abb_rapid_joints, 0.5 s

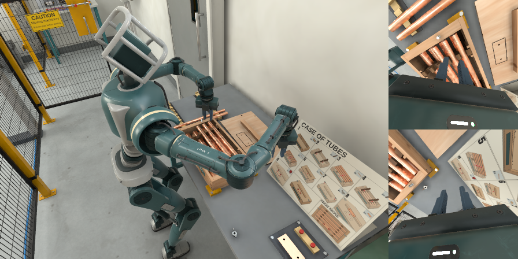R joints 81 60 -76 88 85 -96 -35, 492 -366 183, -1 0 -100, 89 -46 -1, 30. L joints 79 23 -84 111 -99 96 -45, 375 38 151, 1 2 -100, 74 -67 0, 23. Torso joints 391. Base. Camera -55 -860 941, 27 70 -66, 90 -42 -8
T_ROB_R: MoveAbsJ [80.8,59.8,-76.2,88.4,85.5,-96.4,-35.0], vmax, fine, tool0;
T_ROB_R: g_MoveTo 30.4;
T_ROB_L: MoveAbsJ [79.4,23.0,-83.8,111.2,-99.0,96.3,-45.1], vmax, fine, tool0;
T_ROB_L: g_MoveTo 23.4;
Set_torso [390.9];
Set_base [0.0,0.0,0.0];

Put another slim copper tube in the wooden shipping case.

T_ROB_L: MoveAbsJ [79.3,35.0,-84.8,113.0,-99.5,93.1,-77.2], vmax, fine, tool0;
Set_base [0.1,0.1,0.0];
